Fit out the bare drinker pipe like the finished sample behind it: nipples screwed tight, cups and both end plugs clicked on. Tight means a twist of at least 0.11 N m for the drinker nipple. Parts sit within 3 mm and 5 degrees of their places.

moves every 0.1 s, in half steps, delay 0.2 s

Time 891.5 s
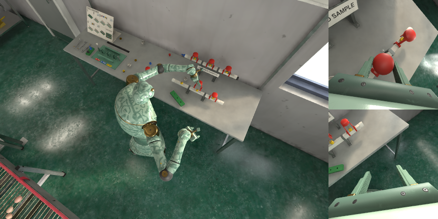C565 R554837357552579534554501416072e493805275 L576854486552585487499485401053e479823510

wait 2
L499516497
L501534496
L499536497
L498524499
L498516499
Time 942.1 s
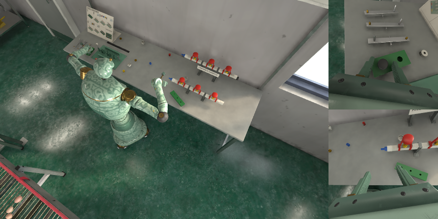C565 R486836482522579558593500464071e486805380 L253892633459574554580501559026e263819540

hold
hold
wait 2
L500478500
L501456498
L504438498498502503500
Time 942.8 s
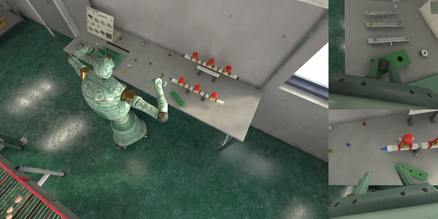C565 R486837482522579558593500464071e486805380 L253891633459574554580501560026e262818539

L510430495493508507500
L529426488482518520500
L546424480469528533500
L565422473456540545500
L576424468448548550500
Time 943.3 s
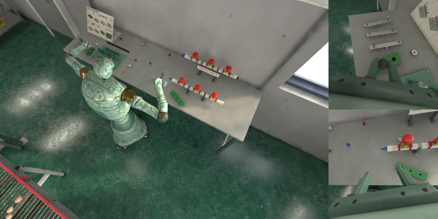C565 R486836482522579558593500464071e486805380 L259872631456574550586519548026e259812537

L575432470449546546500e526476529
L567440474451540539500e533458533
L561440475453536536500e540446538
L562438474450538537500e544444536
L562436474448540536500e546446532
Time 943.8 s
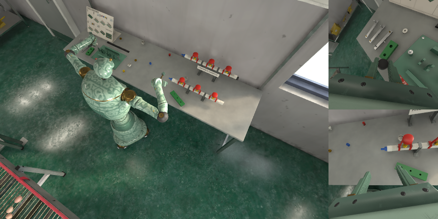C565 R486837482522579557593500464071e486805380 L278853623442573536576564491026e266804544

Re497496498 L550448478457532527500e541456524
L531468485473518516500
L513486494487508508500
hold
hold
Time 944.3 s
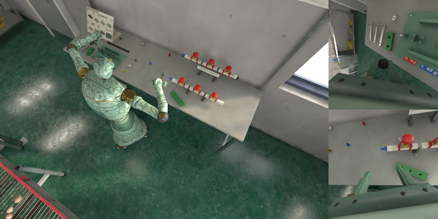C565 R486837482522579558593500464071e486805380 L287844619436571529559570459026e274795549

hold
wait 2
L501500498
L503500499
hold
hold
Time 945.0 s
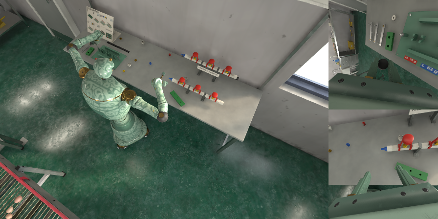C565 R486836482522579558593500464071e486805380 L288844619436571529559570459026e274795549

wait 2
B500498499
B501494498
B502489497
B503485495
B504482494
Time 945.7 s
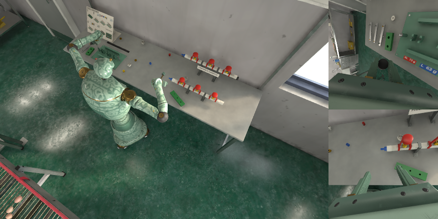C565 R488836481522579557593500464071e488805378 L291844618436571529559569458026e277795549

B505478493
B506474492
L501498498 B506469490
B507465488
B507462487
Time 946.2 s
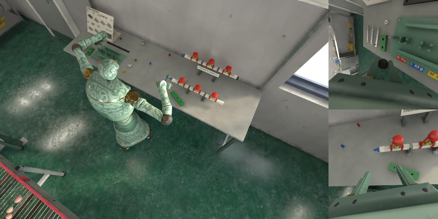C565 R502836473524579557592500461071e498805371 L308844616437571531557569457026e292795547

B508459486
B509455486
B510452485
B510449483
B510446482
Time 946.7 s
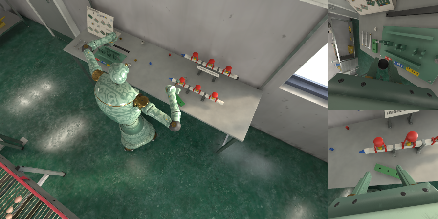C565 R525836458527579555590500457071e516805356 L338844611439571534555570454026e319795543

B511443481
B511440481
B512437479
B512437479
B513434478
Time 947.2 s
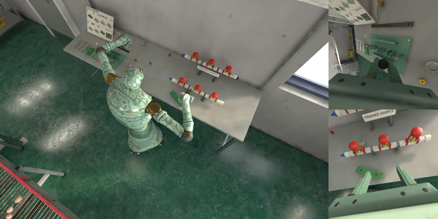C565 R552836438530579554587500451071e539805334 L375844602441571538552570450026e356795534

B513431478
B513430477
B513429477
B513427476
B514427476
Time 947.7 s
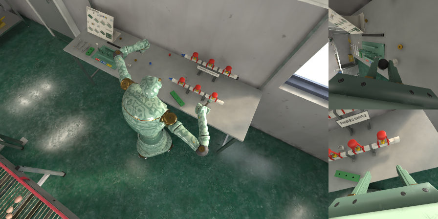C565 R585837409534579551583500444071e564805307 L423844587444571543548570446026e398795521

B514426476
B514426476
B514425475
B514425475
B514425476
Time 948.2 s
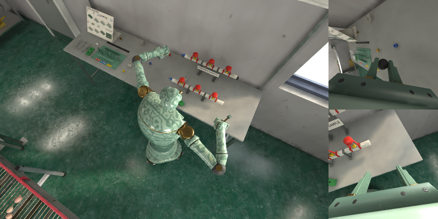C565 R619836375539579548578500437071e588805275 L473844567448571548543570442026e443795503

B514426476
B513428476
B513427476
B513429477
B514431477
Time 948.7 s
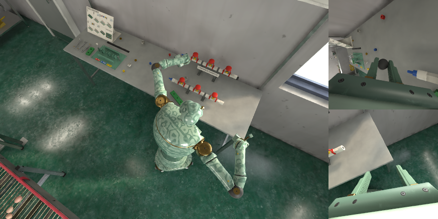C565 R652836334543579544571500430071e610805240 L526844539453571552537570438026e485795481

B513431477
B513434479
B512436479
B512439480
B511440480
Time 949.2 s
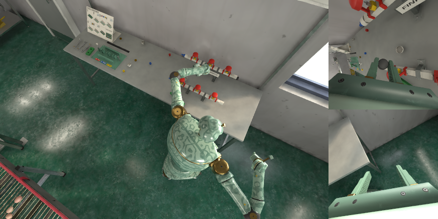C565 R674837301546579541566500425071e627805208 L564844515457571556532570436026e522795458

B511443482
B510446482
B510449483
B509452484
B509455486
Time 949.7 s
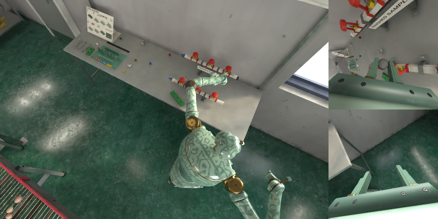C565 R694837265549579537560500420071e638805180 L600844488462571559527570434026e551795436

B508459487
B508462487
B507466488
B506470490
B505474492
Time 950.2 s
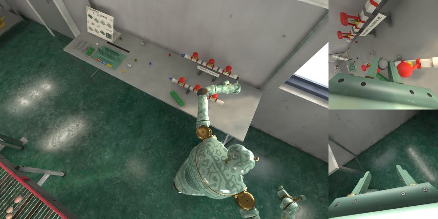C565 R705837244551579535556500417071e646805159 L621844470465571561524570432026e572795420

B504478493
B504482494
B503485495
B502489497
B501494498
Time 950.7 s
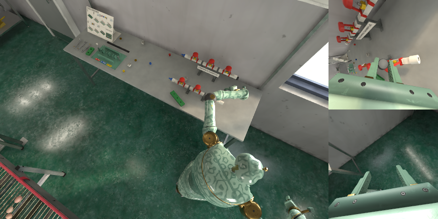C565 R711836230552579533554500416071e649805148 L634844459466571562522570432026e582795410

hold
hold
hold
hold
L511508483487512520500
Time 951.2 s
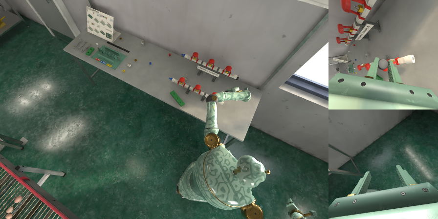C565 R712836228552579533553500415071e650805147 L636844457467571562522570432026e583795409

L521520468471524541500
L530538457460534555500
L535556454452538559500
L533574452449538557500
L531586456450534551500
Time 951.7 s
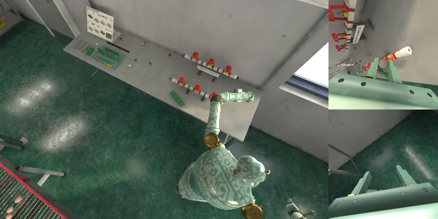C565 R712837228552579533553500415071e650805147 L640850450455572553488554417026e598793406

L527590463456530543500
L522582469462524533500
L514558478474516519500
L507536485485510509500
L503516495492504505500
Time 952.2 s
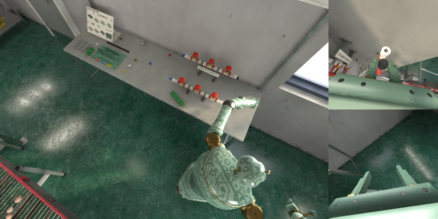C565 R712837228552579533553500415071e650805147 L648873439437568538451504413026e619805398

L501508498496502502500
hold
hold
hold
hold
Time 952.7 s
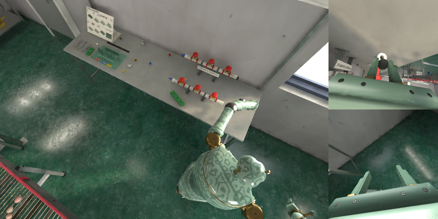C565 R712837228552579533553500415071e650805147 L648875439437568537449500414026e620807397

L493514503
L486530507501500503500
L481540511
L482538512
L481528511
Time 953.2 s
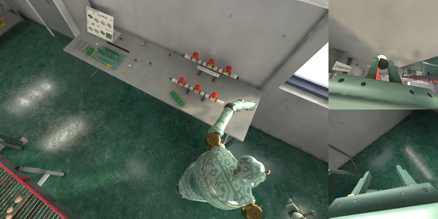C565 R712837228552579533553500415071e650805147 L646881440436567537449499414026e620811397

L481518511
L482508510
L482502510
L482500510
L482500510
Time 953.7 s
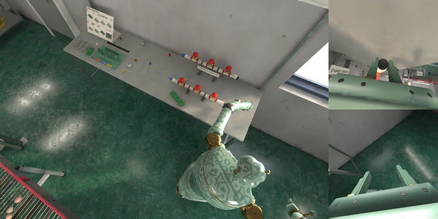C565 R712836228552579533553500415071e650805147 L641885443436567537449499414026e617813399

L485500509
L486500507
hold
hold
hold
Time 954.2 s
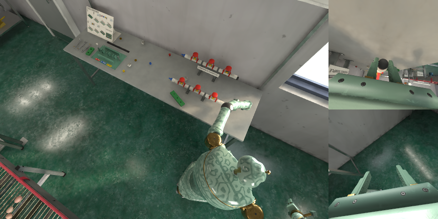C565 R712837228552579533553500415071e650805146 L639885444437568537449499414026e615812400

hold
L483502511
L477504514
L473504516506500499500
L472506518512498496500
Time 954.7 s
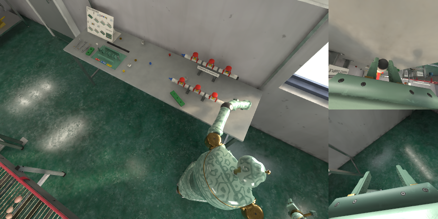C565 R712837227552579533553500415071e650805146 L639885444437568538448500414026e614812401

L474506519521498490500
L476506518525498487500
L476506515509498497500
L476506515489498510500
L474506514483498515500
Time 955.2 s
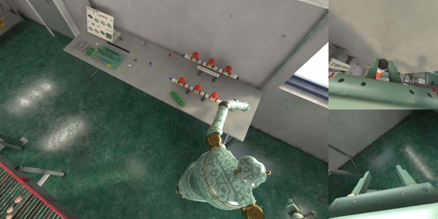C565 R712837227552579533553500415071e650805146 L638885445442568546449513415026e610810403

L475506513484500514500
hold
L477506514497498505500
hold
hold
